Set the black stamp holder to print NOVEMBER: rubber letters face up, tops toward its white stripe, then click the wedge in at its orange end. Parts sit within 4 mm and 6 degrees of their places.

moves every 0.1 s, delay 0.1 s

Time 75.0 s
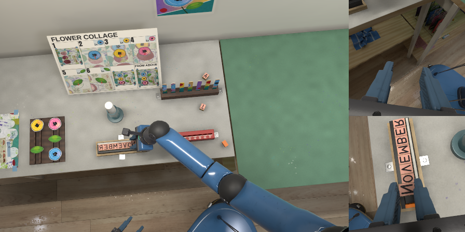C576 R454830298450587495489500599025e543760252 L461822221545568558579500439044e501776143

R503510501
R502510500
R501509500
R500507501
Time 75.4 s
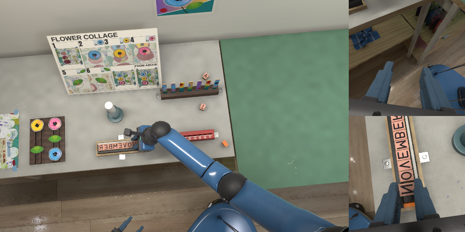C576 R455834299450587494489500599025e542759253 L461822221545568558579500439044e501776143

R500506500
R500506500
R499506500
R499504499
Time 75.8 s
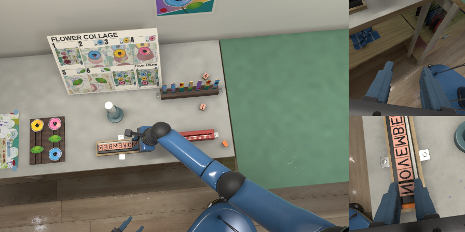C576 R455837299450587495489500599025e541758254 L461822221545568558579500439044e501776143

R499502499
R499501500
R499501500
hold
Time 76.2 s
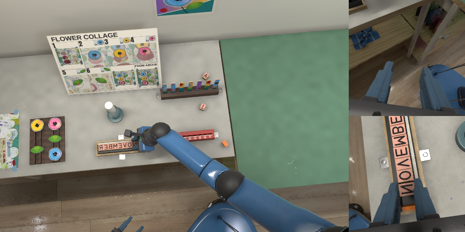C576 R454838299450587494489500599025e540757254 L461822221545568558579500439044e501776143

hold
R500501500500500500511
hold
hold
hold
